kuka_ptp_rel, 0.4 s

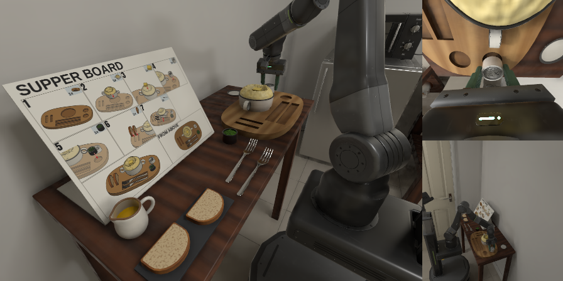R joints 32 31 85 -13 55 55, 453 -366 58, 4 -25 -97, 98 18 0, 47. Torso joints 308. Base. Camera 122 530 365, 50 -67 -54, -81 -59 -2

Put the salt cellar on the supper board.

PTP_REL {A1 -0.16, A2 -0.19, A3 0.31, A4 -0.05, A5 -0.09, A6 0.21}
GRIP(33.5)
